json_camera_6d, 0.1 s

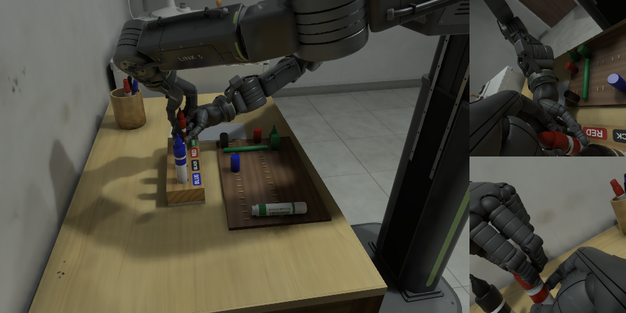R -116 -39 748, -33 76 -56, -94 -19 30, 7, tips 14 25 104, 13 51 105, 6 38 52, -9 36 47, -19 35 43. L -114 -77 725, -16 74 65, -59 46 -67, 15, tips 12 -24 104, 20 -52 105, 6 -50 106, -8 -35 48, -18 -35 43. Base. Camera 1195, -1 -84 -54
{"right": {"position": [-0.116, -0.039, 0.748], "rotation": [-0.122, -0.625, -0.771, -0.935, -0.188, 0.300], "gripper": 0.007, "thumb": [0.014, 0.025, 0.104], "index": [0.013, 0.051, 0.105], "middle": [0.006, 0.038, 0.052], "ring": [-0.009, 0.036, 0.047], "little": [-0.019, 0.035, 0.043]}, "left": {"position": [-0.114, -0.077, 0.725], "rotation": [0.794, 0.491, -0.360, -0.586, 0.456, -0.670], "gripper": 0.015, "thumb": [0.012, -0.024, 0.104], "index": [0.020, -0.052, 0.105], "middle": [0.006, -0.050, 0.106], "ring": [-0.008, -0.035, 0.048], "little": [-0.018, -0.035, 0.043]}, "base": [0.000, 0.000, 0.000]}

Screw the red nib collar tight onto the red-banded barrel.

{"right": {"position": [-0.115, -0.040, 0.749], "rotation": [-0.123, -0.624, -0.771, -0.936, -0.187, 0.300], "gripper": 0.000, "thumb": [0.016, 0.045, 0.098], "index": [0.016, 0.032, 0.098], "middle": [0.005, 0.038, 0.053], "ring": [-0.009, 0.036, 0.047], "little": [-0.018, 0.035, 0.043]}, "left": {"position": [-0.114, -0.078, 0.724], "rotation": [0.799, 0.486, -0.354, -0.578, 0.457, -0.676], "gripper": 0.000, "thumb": [0.013, -0.030, 0.102], "index": [0.019, -0.049, 0.104], "middle": [0.006, -0.046, 0.104], "ring": [-0.009, -0.036, 0.047], "little": [-0.018, -0.035, 0.043]}, "base": [0.000, 0.000, 0.000]}
